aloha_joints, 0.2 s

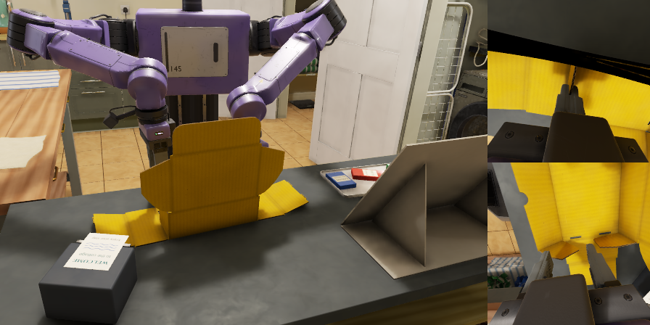R joints 103 36 70 98 -53 -89 -20, 506 -123 111, -1 5 -100, 97 24 0, 56. L joints 110 18 49 91 -56 -65 94, 528 82 50, 10 2 -100, 23 -97 0, 2. Torso joints 791. Base. Camera 1360 -107 521, -89 19 -42, 20 98 3
[1.927, 0.309, 0.858, 1.588, -0.977, -1.142, 1.645, 0.02, 1.792, 0.637, 1.223, 1.706, -0.926, -1.546, -0.349, 0.59, 0.791, 0.000, 0.000, 0.000]

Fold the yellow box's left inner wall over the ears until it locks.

[1.889, 0.305, 0.864, 1.544, -0.952, -1.153, 1.602, 0.00, 1.780, 0.633, 1.183, 1.699, -0.980, -1.536, -0.345, 0.59, 0.790, 0.000, 0.000, 0.000]
